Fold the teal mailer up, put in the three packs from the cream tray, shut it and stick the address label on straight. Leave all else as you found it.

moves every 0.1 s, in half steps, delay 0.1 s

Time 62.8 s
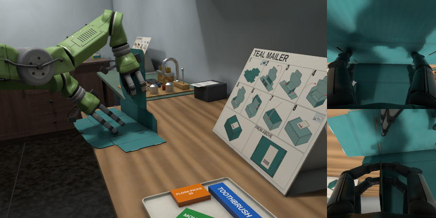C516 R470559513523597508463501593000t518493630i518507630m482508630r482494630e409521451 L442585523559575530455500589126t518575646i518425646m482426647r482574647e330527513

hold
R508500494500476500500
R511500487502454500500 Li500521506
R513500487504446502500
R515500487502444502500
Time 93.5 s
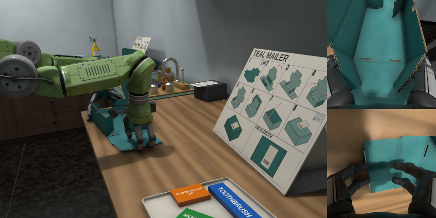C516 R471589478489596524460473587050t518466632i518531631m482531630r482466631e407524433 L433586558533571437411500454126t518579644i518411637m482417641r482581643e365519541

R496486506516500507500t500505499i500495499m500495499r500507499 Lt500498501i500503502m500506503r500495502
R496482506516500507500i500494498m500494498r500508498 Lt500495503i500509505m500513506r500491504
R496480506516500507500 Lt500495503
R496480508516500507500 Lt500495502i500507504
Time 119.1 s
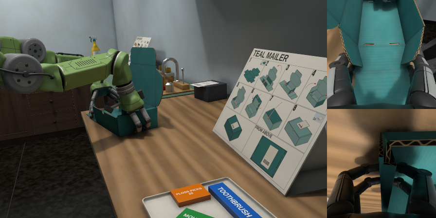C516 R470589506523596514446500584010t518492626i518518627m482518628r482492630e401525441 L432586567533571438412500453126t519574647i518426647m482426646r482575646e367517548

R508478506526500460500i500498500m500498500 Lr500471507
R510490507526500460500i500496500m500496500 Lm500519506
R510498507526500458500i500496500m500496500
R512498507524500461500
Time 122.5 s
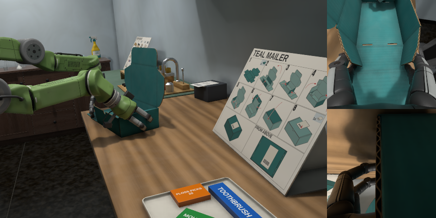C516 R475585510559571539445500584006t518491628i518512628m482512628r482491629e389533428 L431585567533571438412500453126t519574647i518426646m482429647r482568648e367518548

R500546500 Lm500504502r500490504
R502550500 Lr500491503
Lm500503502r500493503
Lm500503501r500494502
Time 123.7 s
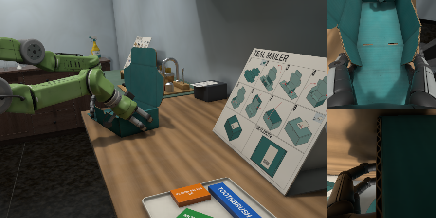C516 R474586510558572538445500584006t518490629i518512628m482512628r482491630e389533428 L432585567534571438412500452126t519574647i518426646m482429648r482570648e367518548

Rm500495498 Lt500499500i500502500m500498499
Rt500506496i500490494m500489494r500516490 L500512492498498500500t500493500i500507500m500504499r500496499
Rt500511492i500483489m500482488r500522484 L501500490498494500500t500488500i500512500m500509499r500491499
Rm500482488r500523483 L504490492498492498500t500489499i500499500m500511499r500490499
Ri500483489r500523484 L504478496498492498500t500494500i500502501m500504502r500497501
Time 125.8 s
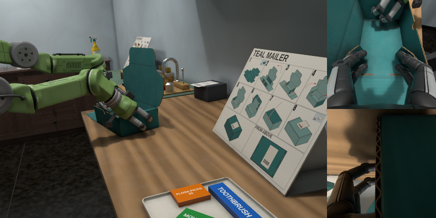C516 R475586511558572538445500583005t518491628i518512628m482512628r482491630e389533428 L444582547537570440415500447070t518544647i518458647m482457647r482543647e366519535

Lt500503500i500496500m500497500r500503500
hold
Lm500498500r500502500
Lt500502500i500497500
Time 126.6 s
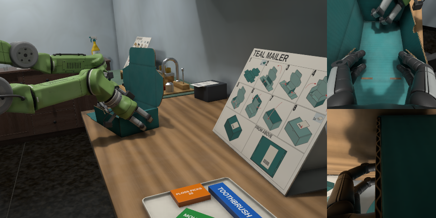C516 R475586511558572538445500583005t518491628i518512628m482512628r482491630e389533428 L445582547538570439415500447076t518547647i518455647m482453647r482547647e366519535

hold
hold
Li500498500
Lt500503500i500497500m500498500r500502500
Lt500505500i500495500m500496500r500504500
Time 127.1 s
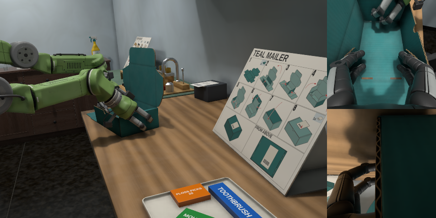C516 R475586511558572538445500583005t518491628i518512628m482512628r482491630e389533428 L445582547538570439415500447077t518547647i518454647m482453647r482547647e366519535

Lt500505500i500494500m500495500r500505500
Lt500504499m500496499
Lt500504499i500495499
Li500495499
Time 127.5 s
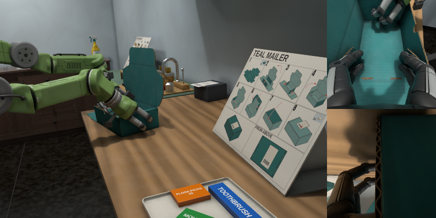C516 R475586511558572538445500583005t518491628i518512628m482512628r482491630e389533428 L445582547538570439415500447086t518552646i518449647m482448647r482552647e366519535

hold
L495500510
L476496537
L462494564
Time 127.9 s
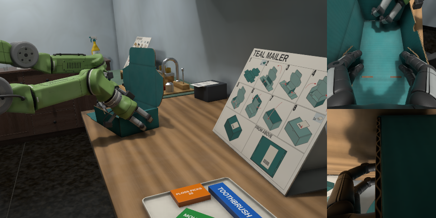C516 R475586511558572538445500583005t518492628i518512628m482512628r482491630e389533428 L442582550538570440415500447090t518553646i518447646m482447646r482552647e365519537

L454492575502500502500
Re496506494 L452490575504500504500e494492532
L450480579510500507500t500499500i500501500e494486530
L456474573513500509500e496480526
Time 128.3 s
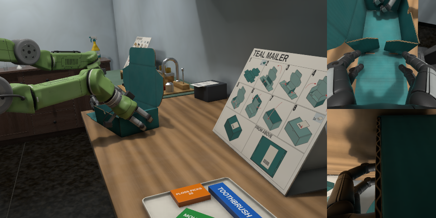C516 R475586511558572538445500583005t518491628i518512628m482512628r482491630e389533428 L432579567536573442415500447092t518554646i518446646m482447646r482552647e364516544

L474484542508500508500
hold
Li500501500
hold
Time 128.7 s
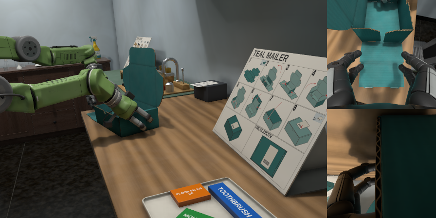C516 R475586511558572538445500583005t518491628i518512628m482512628r482491630e389532428 L428577573534576445415499447090t518553646i518446646m482447646r482552647e364515546

hold
L498502504514526493500t500499500i500502500m500502500
L495504510525552487500t500493500i500508500m500507500r500495499
L495504512529562484500t500488496i500513495m500513494r500489496
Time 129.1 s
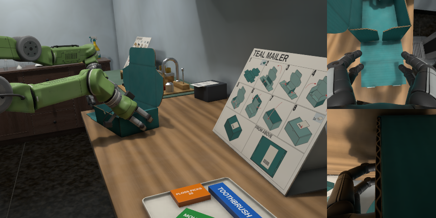C516 R475586511558572538445500583005t518491628i518512628m482512628r482491630e389532428 L427577574528580446407508464086t518551646i518449646m482449646r482551647e365515547

L495504510531562486500i500513492m500513492r500489495
L494504508531560486500t500493495i500513487m500513487r500488489
L494502508531560484500t500494493i500505493m500505493r500489486
L492504508531560486500t500495493i500504493m500504493r500496493
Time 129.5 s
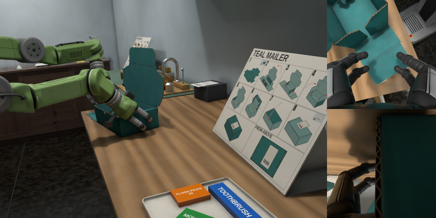C516 R475586511558572538445500583005t518491628i518512628m482512628r482491630e389532428 L426578577515589457404523514057t518539640i518466635m482466635r482535636e367517545

L492504508531560486500i500503496m500503496r500496494
L492504508529560486500t500498498
L492506508529560486500t500498497
L492510508529560486500t500497496
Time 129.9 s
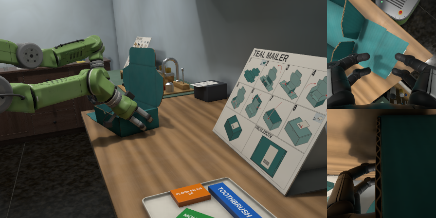C516 R475586511558572538445500583005t518491628i518512628m482512628r482491630e389532428 L424580579509596473424524560050t518535635i518469631m482469631r482531631e366522540

L492514508527554486500t500497497
L494518508518536491500t500498501i500505498m500505498r500495499
L494524508510518495500t500500501i500500499m500500499r500501500
L494528508t500499498i500499500m500499500r500501500
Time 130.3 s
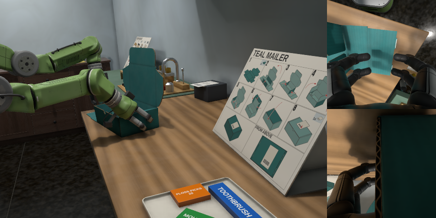C516 R475586511558572538445500583005t518491628i518512628m482512628r482491630e389532428 L422584581509598485446518582045t518532633i518471630m482471630r482529630e363528536

L496530506
L498524504500500500500
L500516502
L500512500
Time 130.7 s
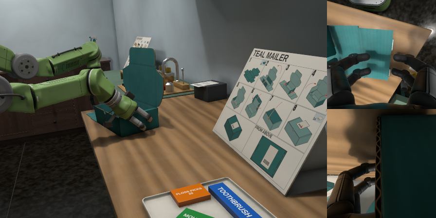C516 R475586511558572538445500583005t518491628i518512628m482512628r482491630e389532428 L422589583509598485447518583046t518531630i518469630m482469630r482531630e363530536

L500512498
L500514498
L502514498
Re496506496 L506508494e500510498
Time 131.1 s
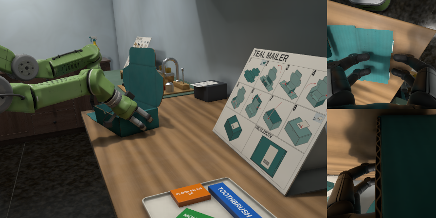C516 R475586511558572538445500583005t518491628i518512628m482512628r482491630e389532428 L421591582509598485447518583046t518531630i518469630m482469630r482531630e363531536

L509504485t500501501r500501501
L511504483
L509504483
L507506488r500499501
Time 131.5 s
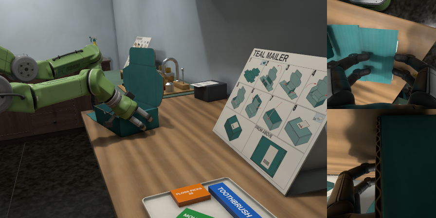C516 R475586511558572538445500583005t518491628i518512628m482512628r482491630e389532428 L423591580509599486447517583050t518535631i518469630m482469630r482534631e363532535

L505506490t500496500
L506502492492500496500r500496500
L504498492486500493500t500494500r500495500
L504494492483500489500t500493500r500494500
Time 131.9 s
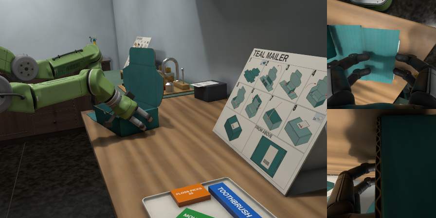C516 R475586511558572538445500583005t518491628i518512628m482512628r482491630e389532428 L423590580511598483447520582051t518536631i518469630m482469630r482535631e363531535

L504492492483500489500t500494500i500501500m500501500r500495500
L506490492483500491500t500493499i500505499m500504499r500492498
L506488492483500491500t500492497i500506498m500506498r500490497
L507484490483500489500
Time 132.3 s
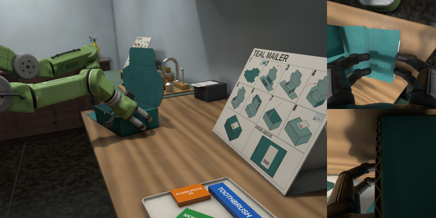C516 R475586511558572538445500583005t518491628i518512628m482512628r482491630e389532428 L423588580518594471449534579048t518536633i518472630m482472630r482536632e363529539

L507482488485500489500
L509482485485500491500t500492498i500501500m500501500
L511482485485500491500t500493499r500491499
L511482483485500491500t500494500i500498501m500498501r500493500
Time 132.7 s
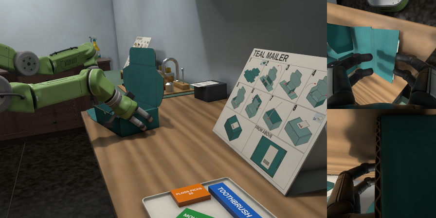C516 R475586510558572538445500583005t518491628i518512628m482512628r482491630e389532428 L423584580523590464451543576045t518536631i518474629m482474629r482535631e362528541

L513482481485500491500t500495500i500497501m500497501r500495500
L515484477486500493500t500496500
L516484473486500493500i500497501m500497501
L518486471488500493500t500495500
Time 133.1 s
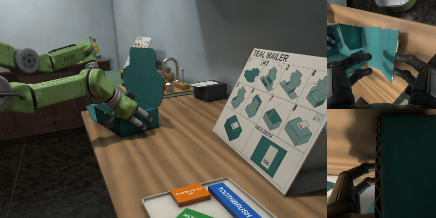C516 R475586510558572538445500583005t518491628i518512628m482512628r482491630e389532428 L425577577528585456454552572047t518534630i518472630m482472630r482533630e362525543

L520490469488500495500
L522492465490500495500t500498501r500498501
L518494471492502496500i500499500m500499500
L502500496500502502500
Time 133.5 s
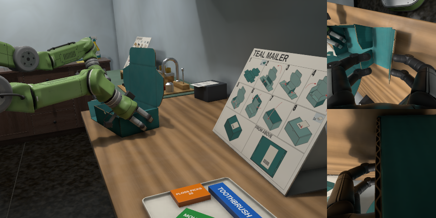C516 R475586510558572538445500583005t518491628i518512628m482512628r482491630e389532428 L428573573531583453455556569043t518529628i518470630m482470630r482528628e362524542

L483506525510500507500
L476516537517500511500r500502502
L476522537517500511500i500499500m500499500r500502501
L485516523510500505500
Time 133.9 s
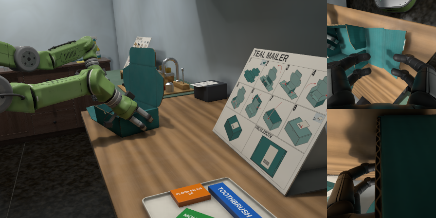C516 R475586510558572538445500584005t518491628i518512628m482512628r482491630e389532428 L424576578525588460452547574045t518531630i518470630m482470630r482530630e363523542

L494504506504500502500
L500500500
hold
R500500500500500500500 L500500500
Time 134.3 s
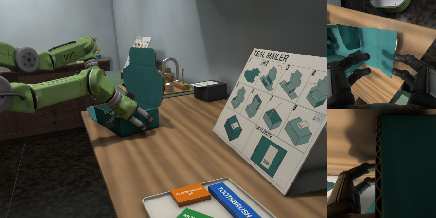C516 R475586510558572538445500583005t518491628i518512628m482512628r482491630e389532428 L423577580524590463452544575046t518531630i518469630m482469630r482531631e362524542

hold
hold
hold
hold
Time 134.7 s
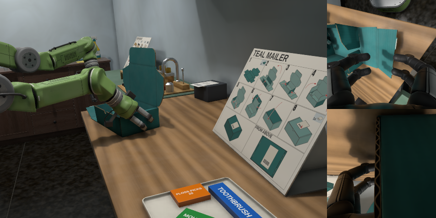C516 R475586511557573538445500583005t518491628i518512628m482512628r482491630e389532428 L423577581524590463451544575046t518531630i518469630m482469630r482531631e362524542

R498510496502502494500e498492496 L498496494e500490498
R498516494504502492500e494494494
R498518494e494502494 L500498496
Re496510494
